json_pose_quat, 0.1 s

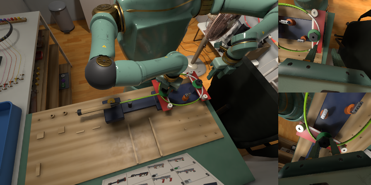R 358 -52 134, 0 0 -100, 81 58 0, 32. L 402 193 193, 0 0 -100, 20 98 0, 47. Base. Camera 631 -325 733, -45 21 -87, 37 93 3
{"right": {"position": [0.358, -0.052, 0.134], "rotation": [0.000, -0.456, -0.890, 0.000], "gripper": 0.032}, "left": {"position": [0.402, 0.193, 0.193], "rotation": [0.001, -0.100, -0.995, -0.001], "gripper": 0.047}, "base": [0.000, 0.000, 0.000]}

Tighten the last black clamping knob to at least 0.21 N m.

{"right": {"position": [0.358, -0.051, 0.133], "rotation": [0.003, -0.671, -0.742, 0.005], "gripper": 0.000}, "left": {"position": [0.402, 0.194, 0.193]}}
